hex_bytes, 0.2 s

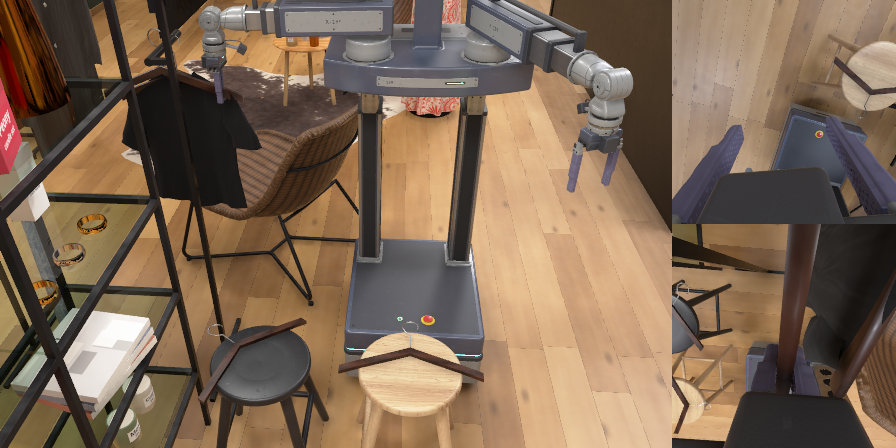R -374 737 1751, -2 100 -1, 11 1 99, 11. L 560 736 1198, 0 100 0, -96 0 -28, 80. Camera 1765, -2 57 82, 100 3 0

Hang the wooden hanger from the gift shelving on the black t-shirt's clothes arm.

76B8227FD8087887FAFFF800800800800800800000
